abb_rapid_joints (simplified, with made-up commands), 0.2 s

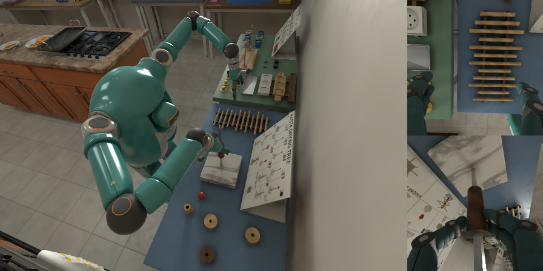R joints 86 63 -74 126 80 -51 -73, 400 -37 209, 19 51 -84, -93 37 1, 24, tips 0 -20 145, 12 20 146, -12 21 146. L joints 69 102 -68 122 -89 67 -52, 386 398 192, 17 0 -99, -1 -100 0, 126, tips 0 75 145, 12 -74 147, -12 -74 147. Torso joints 478. Base. Camera 549 -512 902, -27 58 -77, 95 31 -10
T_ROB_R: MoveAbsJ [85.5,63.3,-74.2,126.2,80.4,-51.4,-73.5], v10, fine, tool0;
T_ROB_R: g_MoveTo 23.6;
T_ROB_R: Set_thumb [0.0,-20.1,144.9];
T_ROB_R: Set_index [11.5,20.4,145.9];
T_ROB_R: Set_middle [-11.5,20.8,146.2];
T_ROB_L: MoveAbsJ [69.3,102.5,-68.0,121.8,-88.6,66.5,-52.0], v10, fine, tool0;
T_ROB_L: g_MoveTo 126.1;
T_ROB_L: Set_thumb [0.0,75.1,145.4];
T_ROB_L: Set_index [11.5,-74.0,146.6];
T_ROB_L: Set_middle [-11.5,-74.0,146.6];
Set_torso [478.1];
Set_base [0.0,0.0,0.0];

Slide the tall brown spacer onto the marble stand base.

T_ROB_R: MoveAbsJ [80.9,61.3,-77.3,124.9,72.9,-48.5,-72.5], v300, fine, tool0;
T_ROB_R: g_MoveTo 9.1;
T_ROB_R: Set_thumb [0.0,-9.9,141.4];
T_ROB_R: Set_index [11.5,12.0,143.3];
T_ROB_R: Set_middle [-11.5,11.4,143.5];
T_ROB_L: MoveAbsJ [69.4,102.6,-67.9,121.9,-88.5,66.6,-52.0], v10, fine, tool0;
